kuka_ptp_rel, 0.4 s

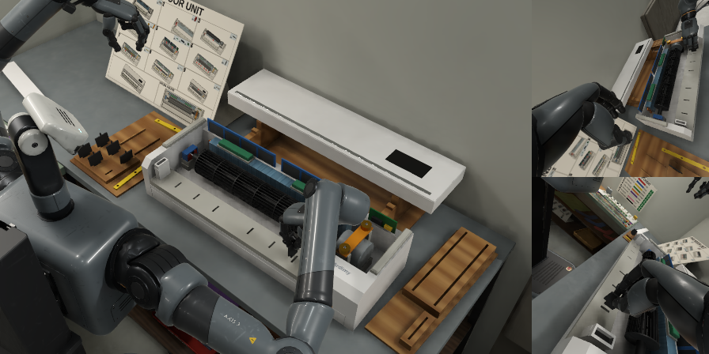R joints -18 79 32 123 123 -86 -57, 387 -340 134, 1 5 -100, 10 99 5, 0, tips 17 40 123, 24 55 125, 6 55 124, -14 43 56. L joints 80 81 -28 105 112 -91 5, 513 209 426, 3 0 -100, -66 75 -2, 35, tips 17 -21 124, 26 -73 125, 6 -73 124, -13 -41 66. Torso joints 554. Base. Camera -378 -718 1165, 62 37 -69, 51 -86 0

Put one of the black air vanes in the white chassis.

R: PTP_REL {A1 -0.37, A2 -1.57, A3 -1.42, A4 -0.76, A5 -0.74, A6 0.57, A7 -2.10}
L: PTP_REL {A1 -0.07, A2 0.04, A3 0.02, A4 -0.05, A5 0.02, A6 0.02, A7 -0.09}
L: GRIP(35.6)
